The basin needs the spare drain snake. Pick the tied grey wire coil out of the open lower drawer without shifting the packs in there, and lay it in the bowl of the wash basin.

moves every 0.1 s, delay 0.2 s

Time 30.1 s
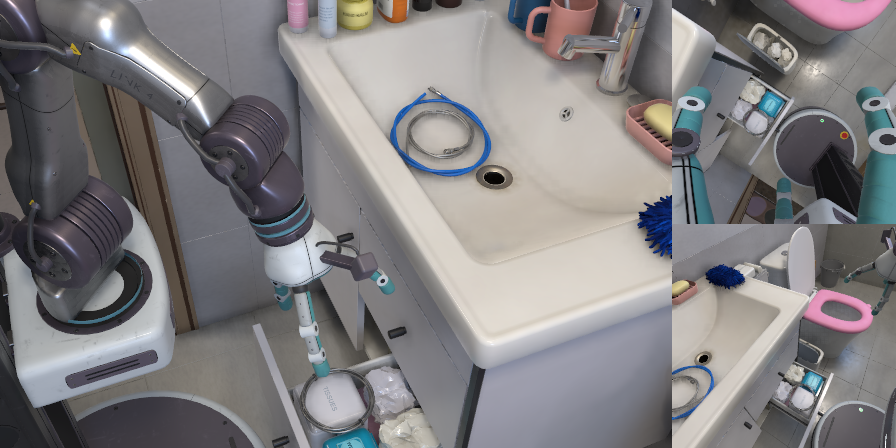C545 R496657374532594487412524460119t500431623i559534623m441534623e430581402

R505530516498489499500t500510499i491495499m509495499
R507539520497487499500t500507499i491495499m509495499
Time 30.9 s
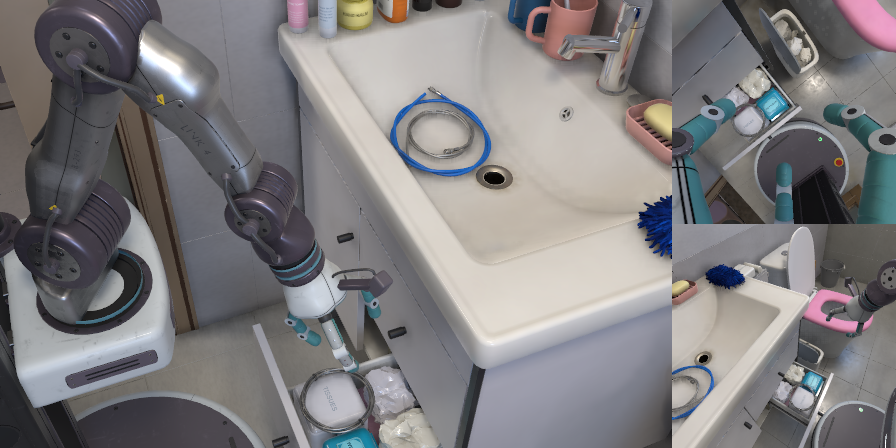C545 R501687388538592492431522431072t500451623i534520620m466520620e447585400

R504554525497484498500t500509494i492495496m508495496
R504555524497485498500t500510492i497498499m503498499
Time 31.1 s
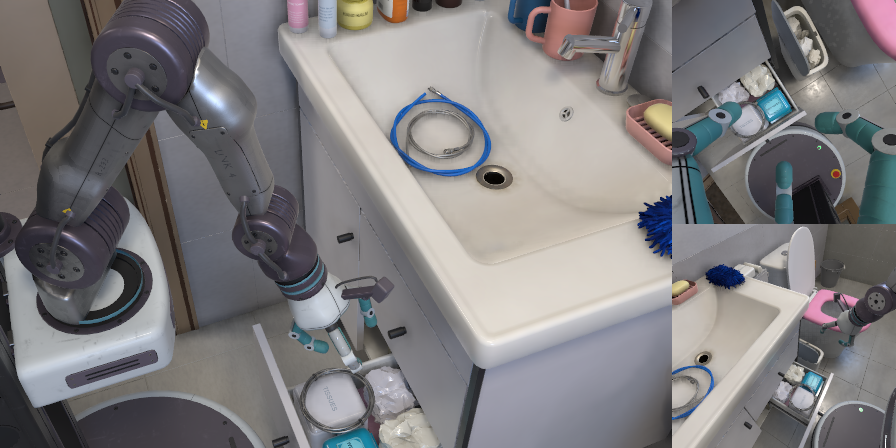C545 R502697393539592494439521423058t500457622i527516614m473516614e457589399

R503555523497486498500t500512492i497498500m503498500
R502555522497486498500t500510494
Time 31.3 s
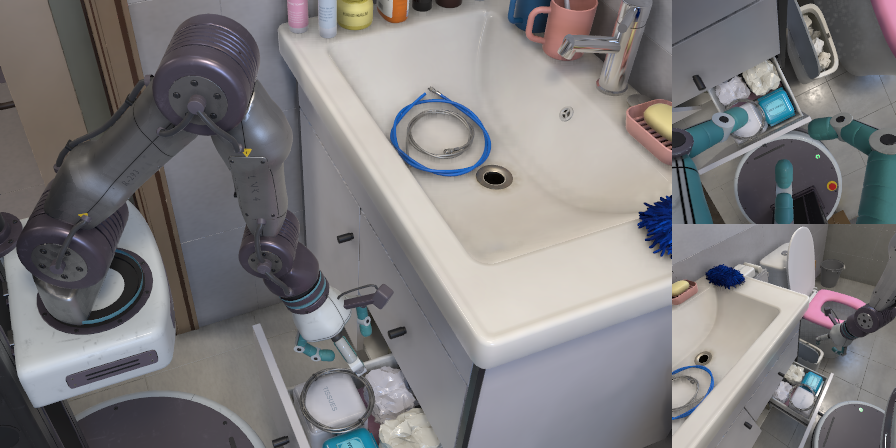C545 R503708398541591496448519417047t500463618i523513611m477513611e469597400

R500555521497487498500t500507497
R499556520498488498500t500499502i493496497m507496497
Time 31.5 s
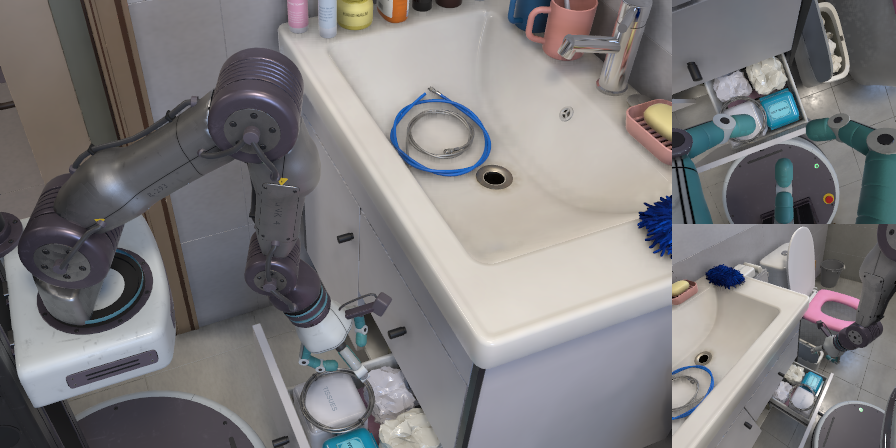C545 R503720402542591498457518412040t500471613i522513611m478513611e479608402

R498555518498488498500t500494502i500500499m500500499
R498552517498489498500t500504498i498499499m502499499
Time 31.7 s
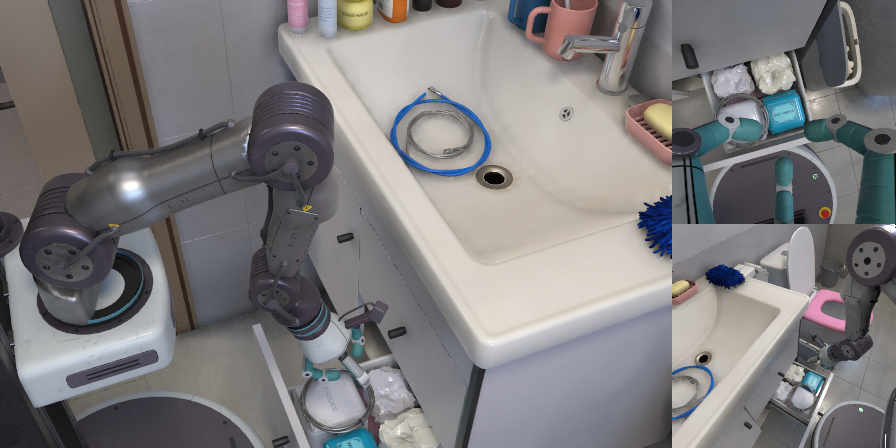C545 R503731406543590500465517408036t500474611i521512611m479512611e487620405

R497546514498491499500t500504498i503502501m497502501
R497540511499493499500
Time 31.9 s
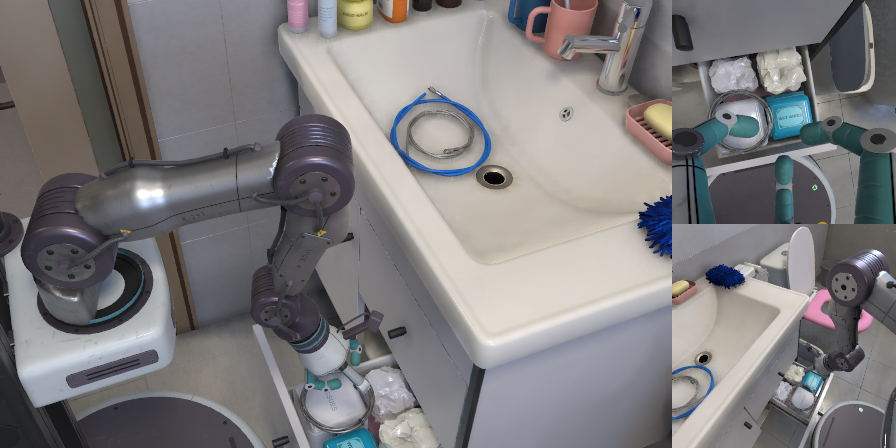C545 R503742409544590502473515405035t500471613i519511610m481511610e493633408

R497532508499494499500t500501500
R497524506499496499500
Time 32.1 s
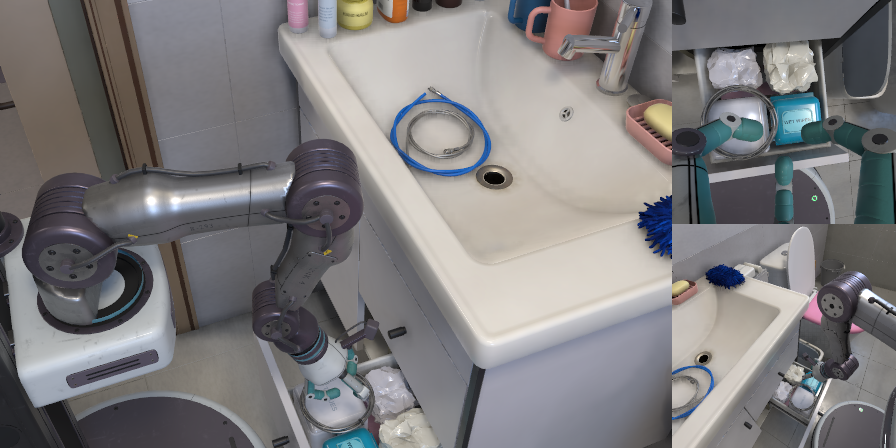C545 R503751412545589503479514403033t500475611i519511610m481511610e495644411

R498513503
R499504501500499500500
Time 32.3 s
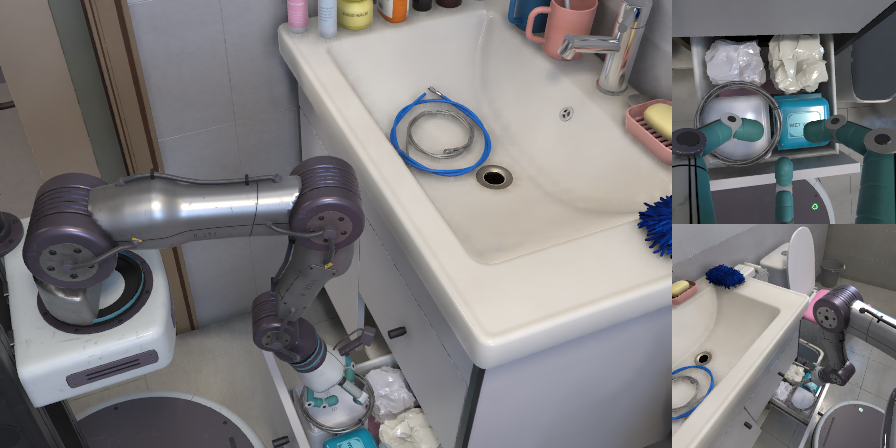C545 R502758413545589504483513402035t500476611i521512611m479512611e495651412

hold
hold
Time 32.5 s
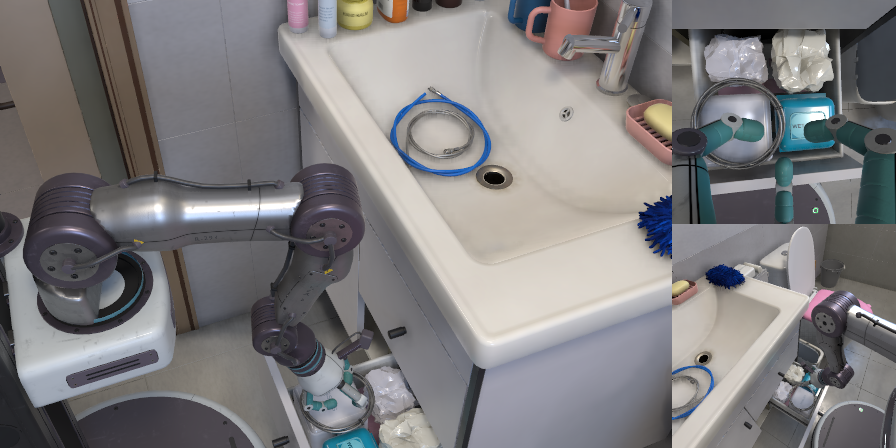C545 R502760414545589505484513402035t500476611i521512611m479512611e495655413

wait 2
R501504499498496500500
R501509498496492501500
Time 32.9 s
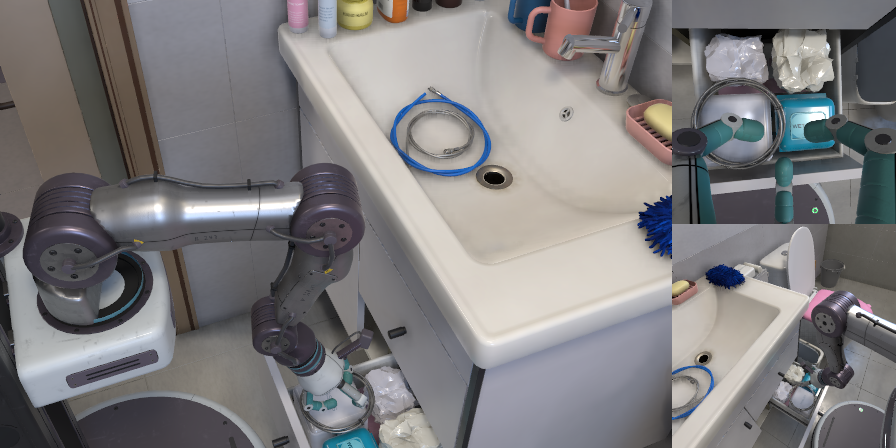C545 R502760414545589505484513402035t500476611i521512611m479512611e495655413

R502513497494488502500
R502515497493486502500
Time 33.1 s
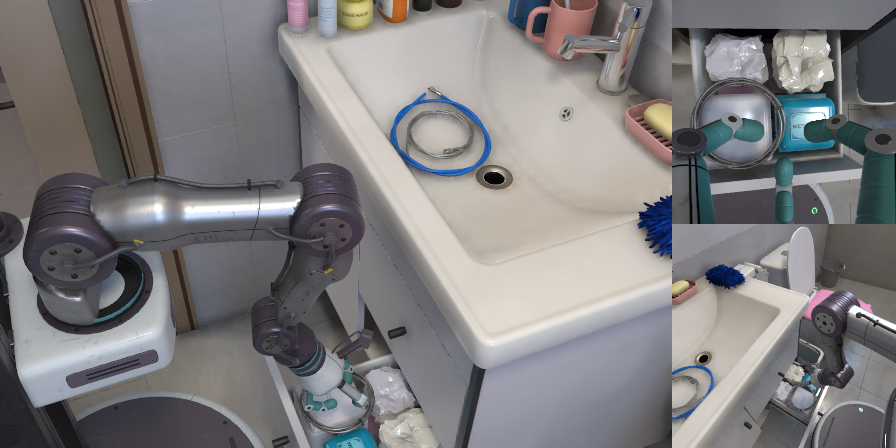C545 R502760414545589505486512402035t500476611i521512611m479512611e495655413

R502517497492485503500
R502518497492485503500
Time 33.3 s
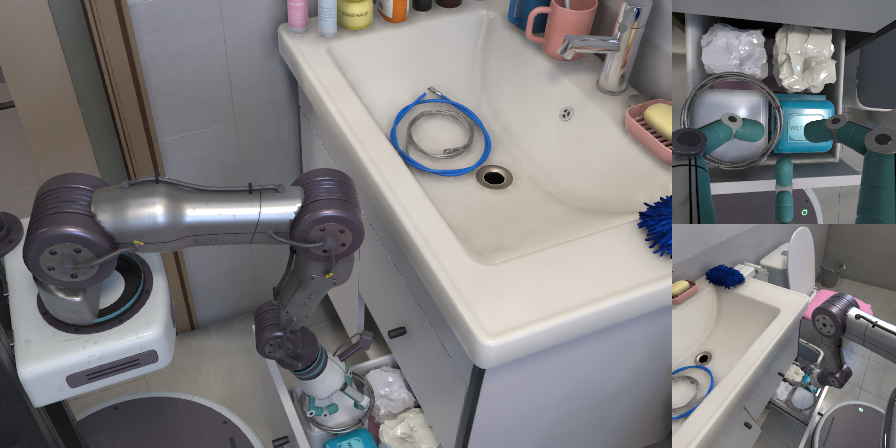C545 R502763413543590504494508400035t500476611i521512611m479512611e495657413

R502520497493485502500
R502521497494486502500
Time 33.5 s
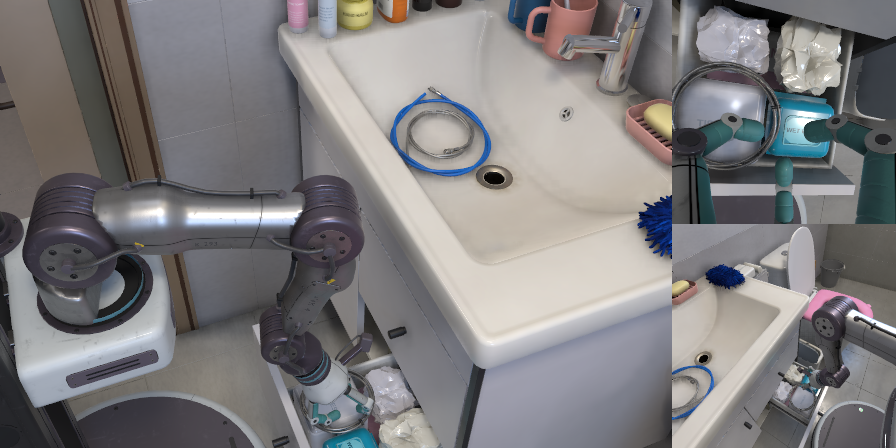C545 R503767413541591504504502400035t500476611i521512611m479512611e495659412

R501520497495490501500
R500517498498495501500
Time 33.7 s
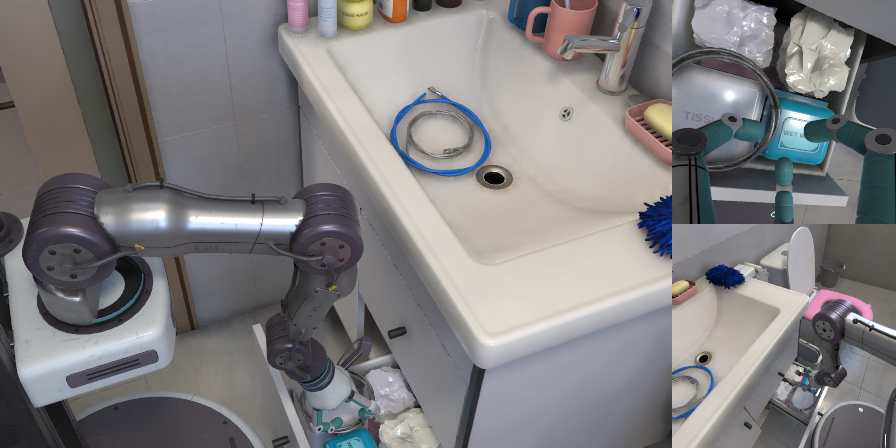C545 R503771412539592503515497401035t500476611i521512611m479512611e495663412

R500510499499498500500
hold
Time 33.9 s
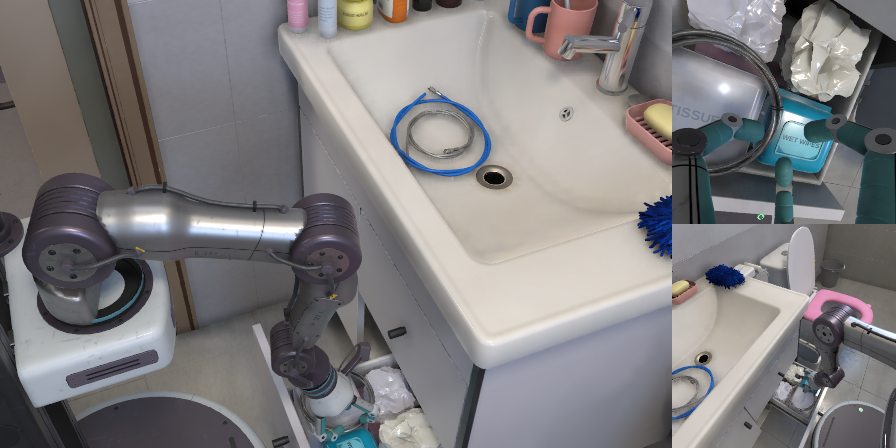C545 R504775412538592503523494403035t500476611i521512611m479512611e495666411

R500500500500500500500
hold
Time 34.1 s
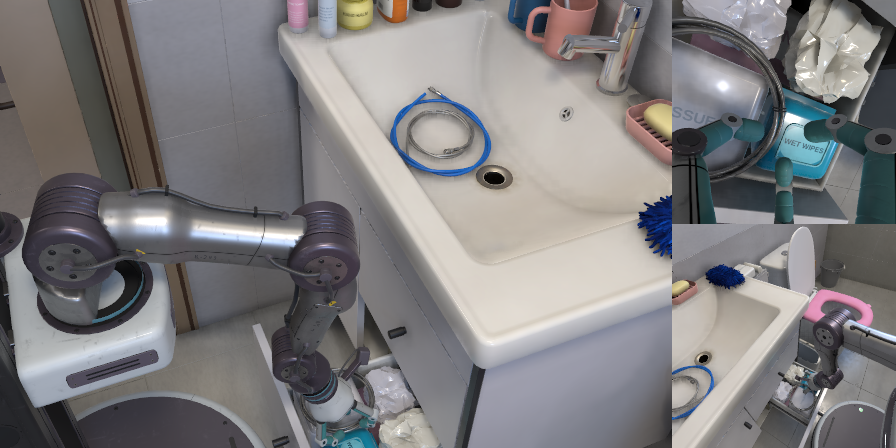C545 R504778412538593503525493403035t500476611i521512611m479512611e494669411

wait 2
R500502499
R500504499
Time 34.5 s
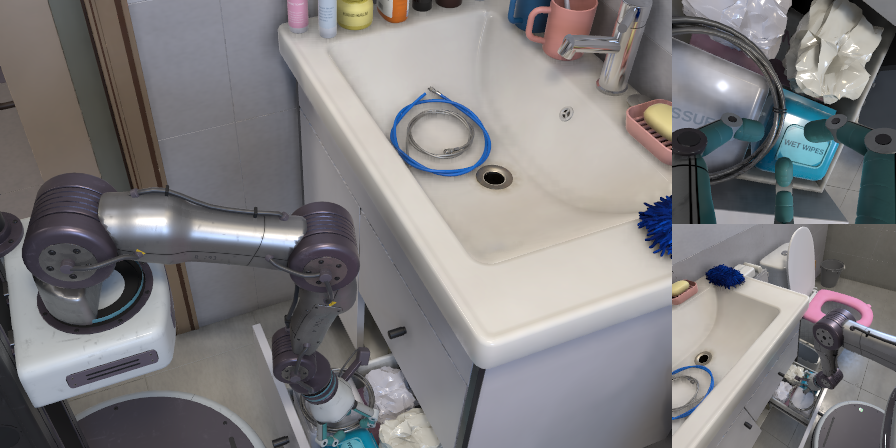C545 R504778412537593503525493403035t500476611i521512611m479512611e494669411

R499505499
R500505500
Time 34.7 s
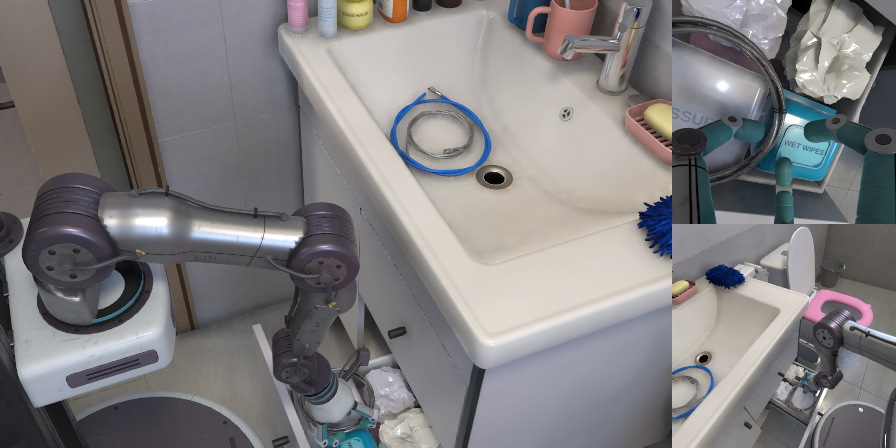C545 R504778412537593503525493403035t500476611i521512611m479512611e494669411

R500506500
R500506500
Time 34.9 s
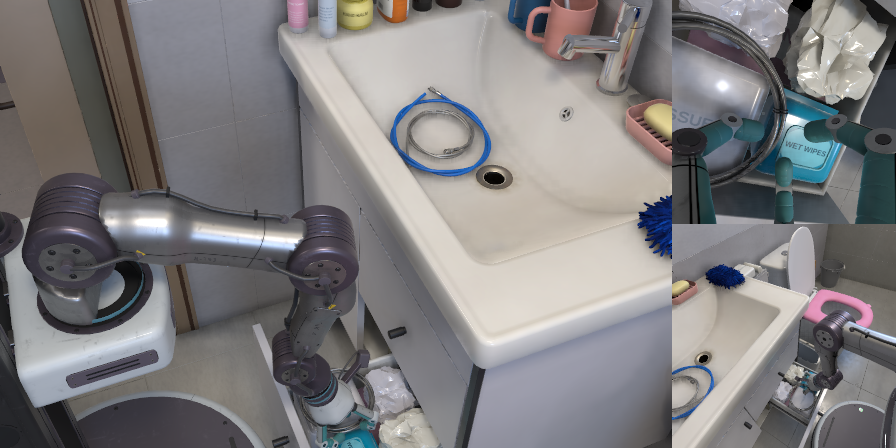C545 R503779412537593503525493403035t500476611i521512611m479512611e494670411

R500505499
R500505499
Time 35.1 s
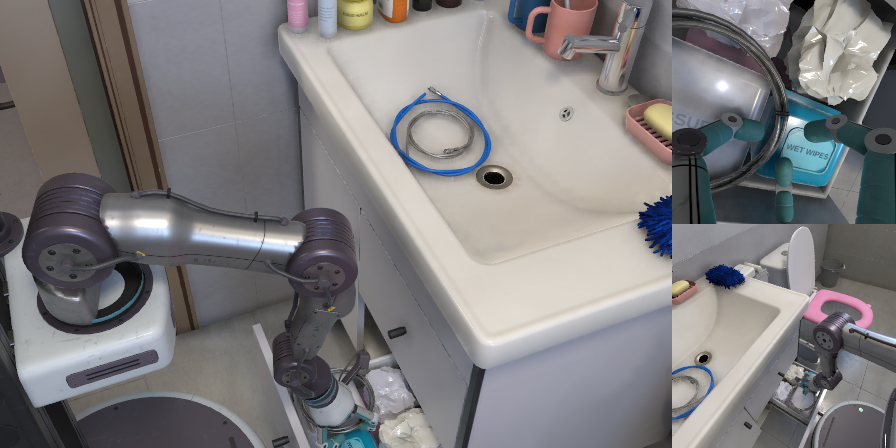C545 R504781412537593503525493403035t500476611i521512611m479512611e494671411

R499505500
R499505500
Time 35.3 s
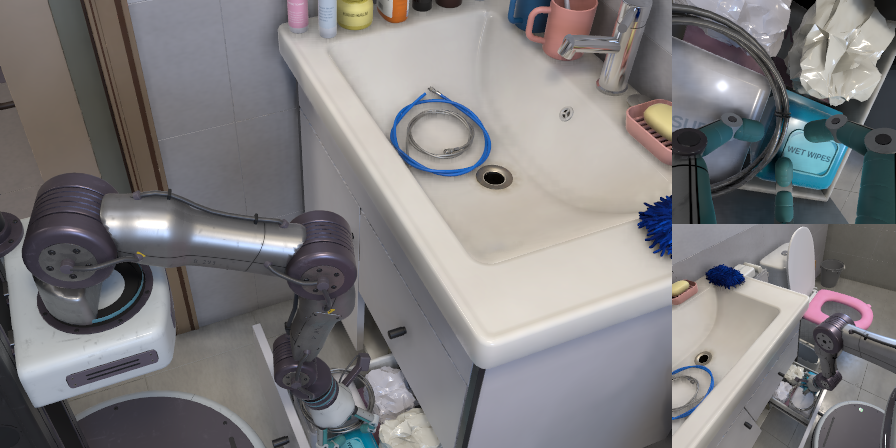C545 R504782412537593503525493403035t500476611i521512611m479512611e493672411

R500499499
R500498499
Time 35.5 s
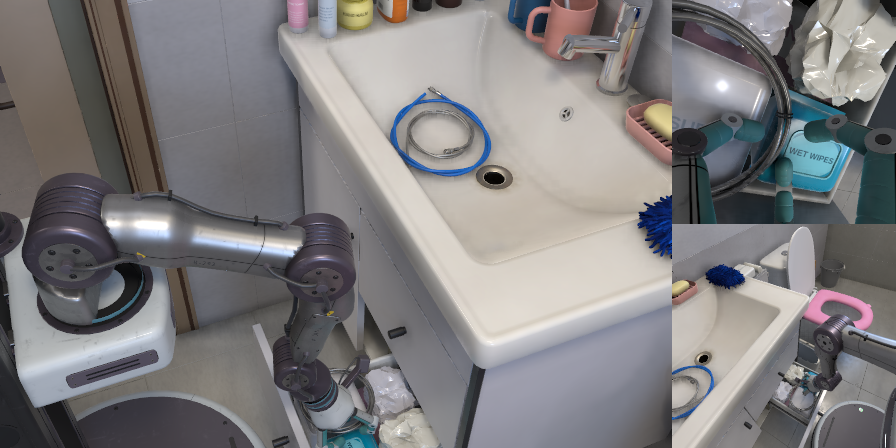C545 R504783412537593503525493403034t500476611i521512611m479512611e493673411

hold
hold
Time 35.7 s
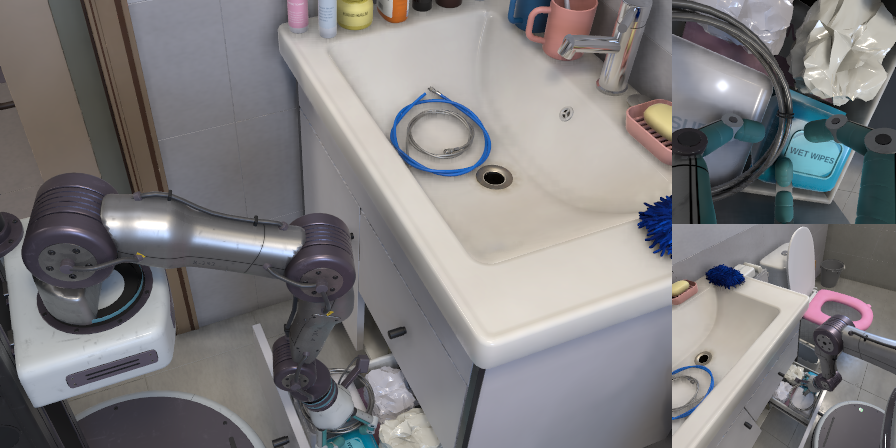C545 R503783412537593503525493403035t500476611i521512611m479512611e493674411

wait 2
Rt500504500i497498500m503498500
Rt500506500i496498500m504498500
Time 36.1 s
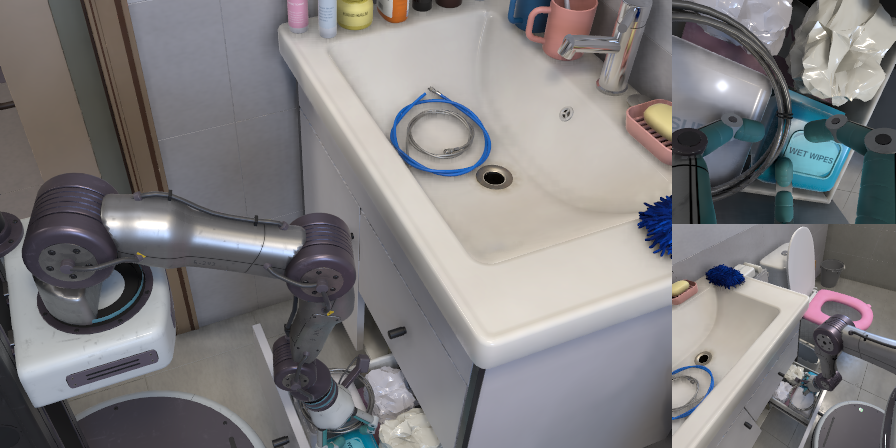C545 R504783412537593503525493403035t500476611i521512611m479512611e493673411

R500500500i496498500m504498500
Rt500503500i496498500m504498500
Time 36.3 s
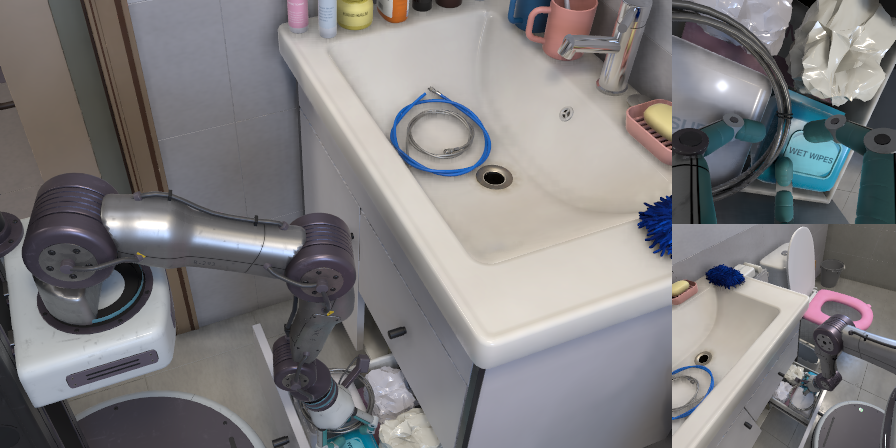C545 R504783412537593503525493403032t500478611i520511611m480511611e493673411

Rt500502500i496498500m504498500
Rt500503500i496498500m504498500
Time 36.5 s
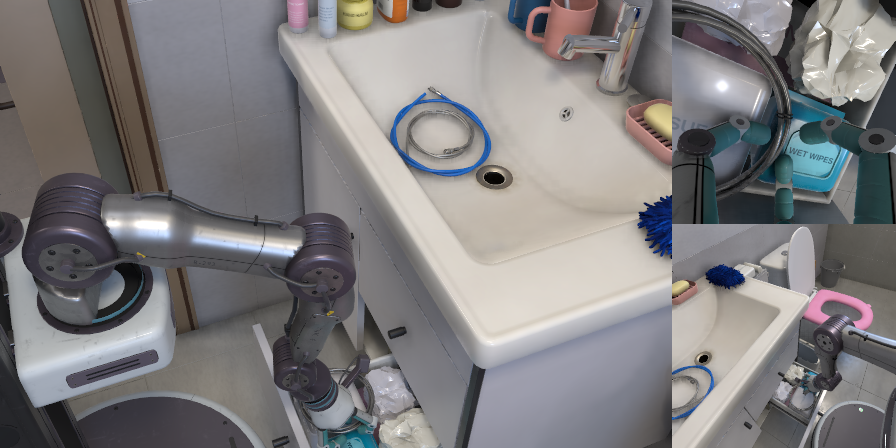C545 R504783412537593503525493403026t500482611i517510611m483510611e493673411

Rt500503500i496498500m504498500
Rt500504500i496498500m504498500
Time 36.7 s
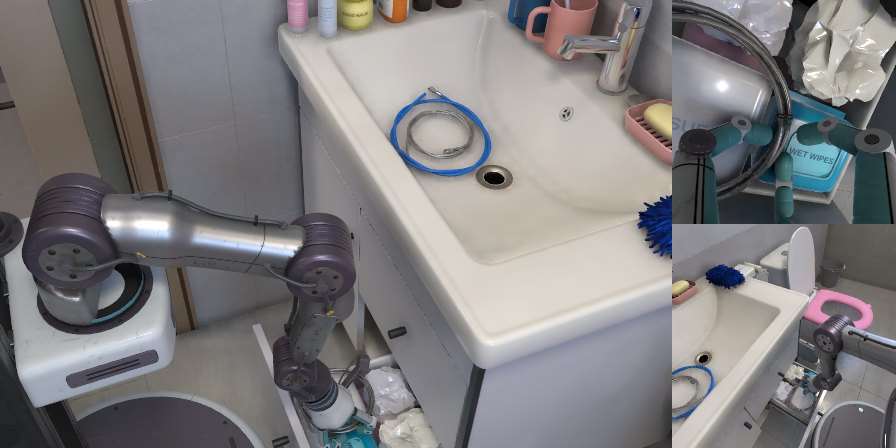C545 R504783412537593503525493403022t500483611i515509611m485509611e493673411

Rt500504500i496498500m504498500
Rt500502500i496498500m502499500
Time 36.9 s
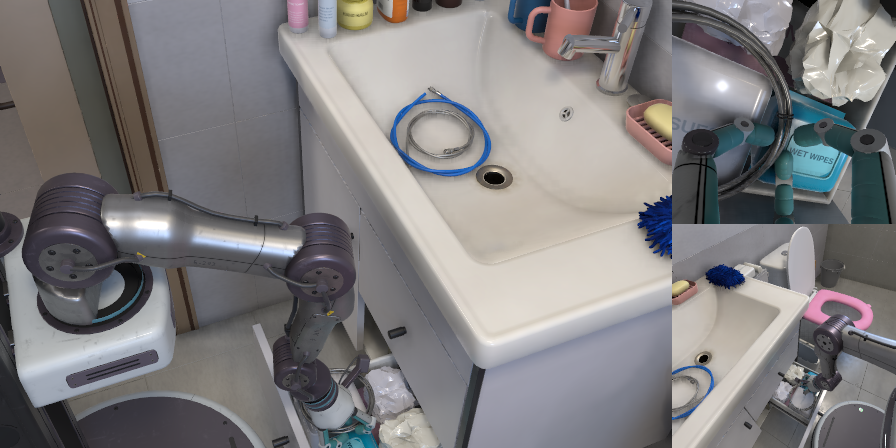C545 R504783412537593503525493403017t500485611i513508611m487508611e493673411

Rt500499499i496498500m499500500
Rt500501499i499500500m501500500
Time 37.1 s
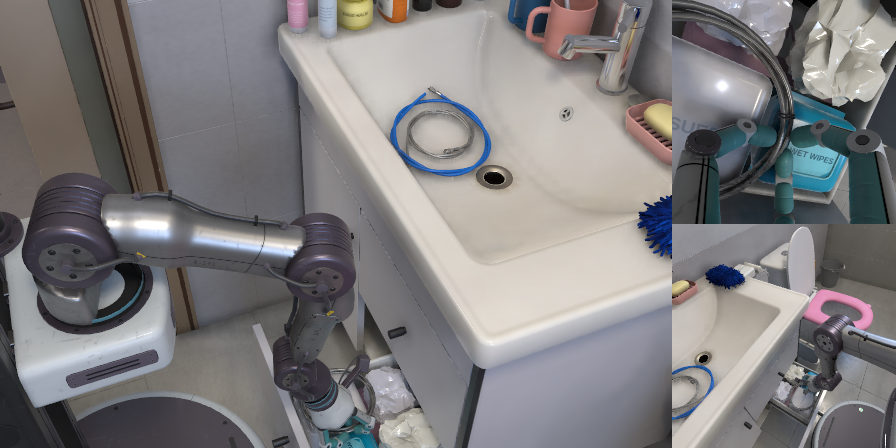C545 R504783412537593503525493403013t500486612i511506611m488507611e493673411

Rt500507495i493496494m508495494
Rt500514491i485492486m517490486
Rt500519485i479488477m521488478
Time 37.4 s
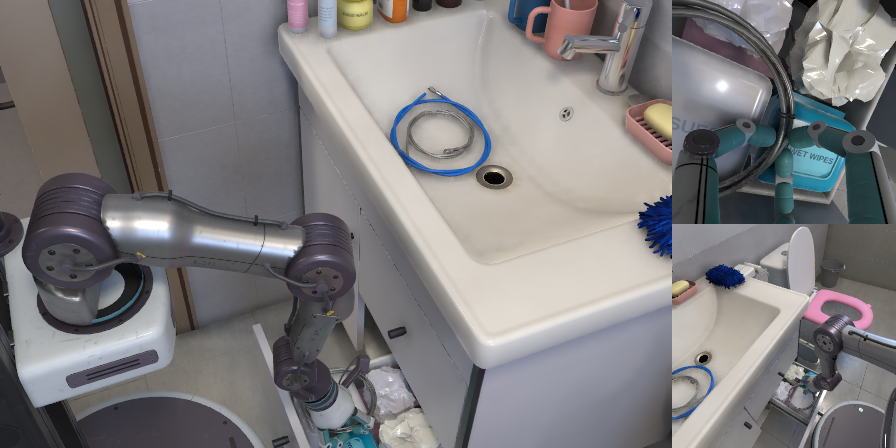C545 R504783412537593503525493403013t500485611i509505611m488507611e493673411

Ri480488478m518490482
Ri482489481m515491485
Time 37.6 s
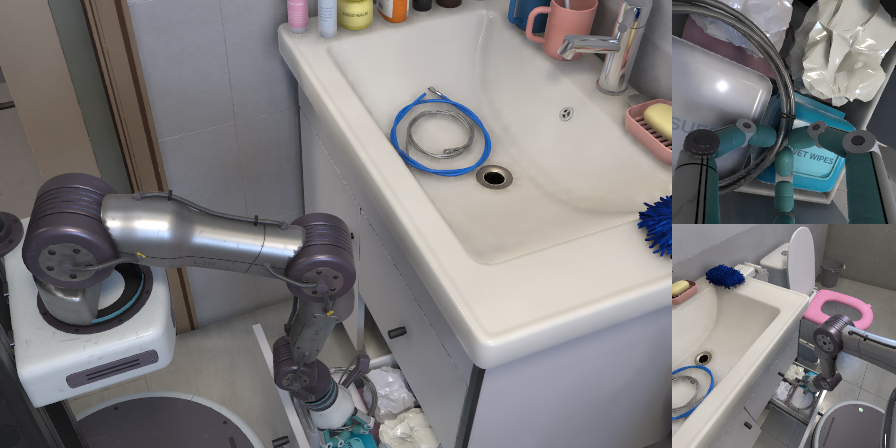C545 R504783412537593503525493403010t500486612i509505611m492505609e493673411

R500500499t500518488i485491484m513492488
Rt500514492i489493489m509494493
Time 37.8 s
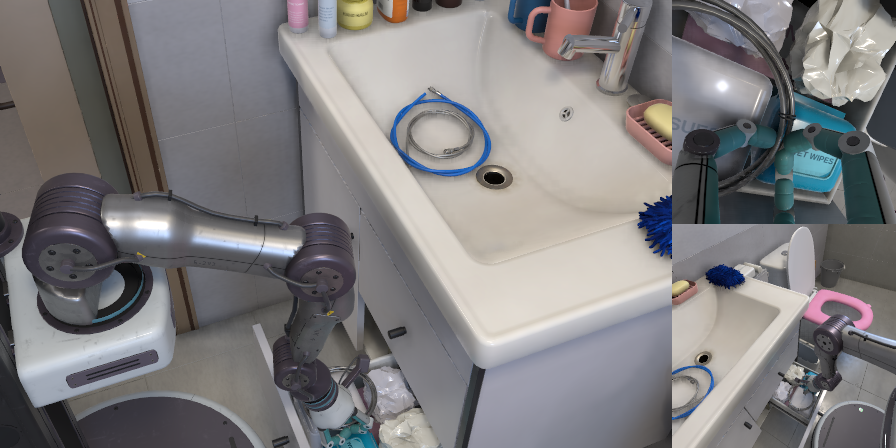C545 R504783412537593503525493403005t500486610i506503609m494503608e493673411

Ri490493489m508494493
Ri490492489m508494493
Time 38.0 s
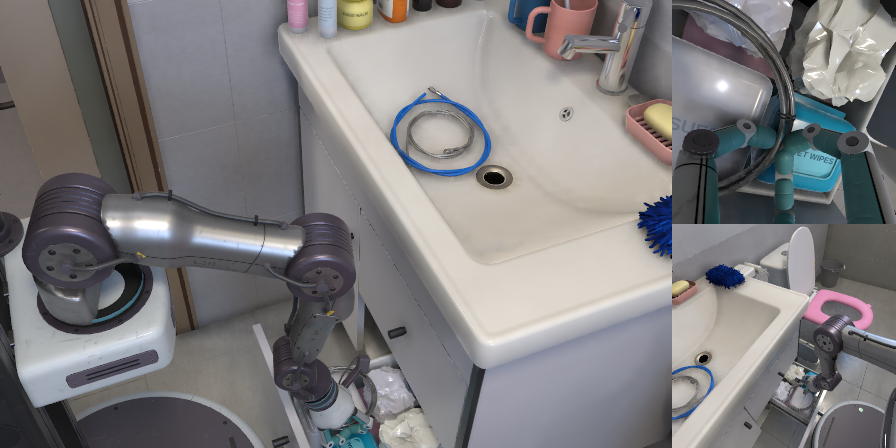C545 R504783412537593503525493403005t500486610i506503609m494503608e493673411

Rt500515490i490492488m508494493
Ri490492488m508494493
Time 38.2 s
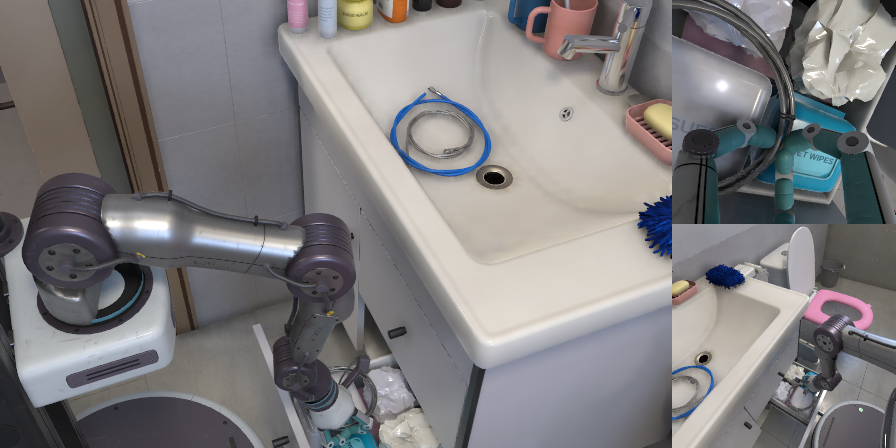C545 R504783412537593503525493403005t500486611i506503610m494503608e493673411

Ri490491488m507494493
Ri490491488m507493494
Ri491491488m507493494
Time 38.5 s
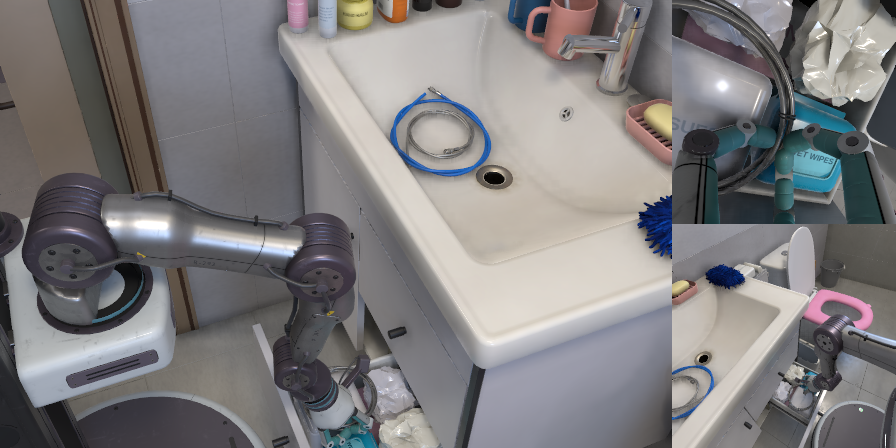C545 R504783412537593503525493403005t500486610i506503610m494503608e493673411

Ri491491488m507493494
Ri491490488m507493494
